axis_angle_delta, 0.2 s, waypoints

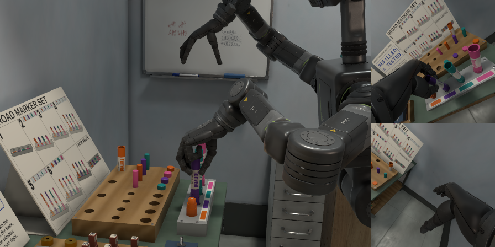R 459 -269 293, 0 0 -100, 100 0 0, 96, tips 15 -12 123, 21 106 124, 4 106 125, -13 107 122, -28 104 102. L 443 194 81, 5 -1 -100, -100 7 -5, 13, tips 14 -34 124, 24 -61 125, 5 -62 124, -10 -43 56, -22 -42 51. Base. Camera 393 1323 481, 7 -97 -24, -100 -8 3

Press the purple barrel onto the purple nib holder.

right position: 0.0 0.0 0.0; rotation: 0.30 -0.95 0.04 0.1
left position: -0.1 0.0 -0.2; rotation: 0.35 0.83 0.43 0.1; gripper: 0.0; thumb: 0.4 -2.4 -1.0; index: -0.2 1.2 -0.4; middle: 0.0 1.1 -0.5; ring: 0.0 0.1 0.0; little: 0.0 0.0 0.0
base: 0.0 0.0 0.0
